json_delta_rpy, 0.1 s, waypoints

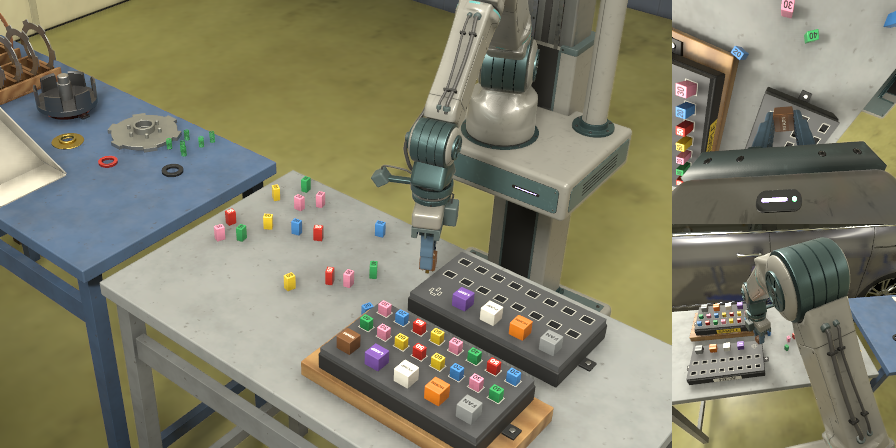R 566 157 100, 0 1 -100, -90 -43 0, 26. Camera 1736 888 1107, -64 -51 -57, -62 78 0

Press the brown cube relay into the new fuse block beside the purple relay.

{"arm": {"position": {"x": 7.2, "y": 21.2, "z": -4.0}, "rotation": {"roll": -0.1, "pitch": -0.1, "yaw": -22.6}, "grip": 0.00}}
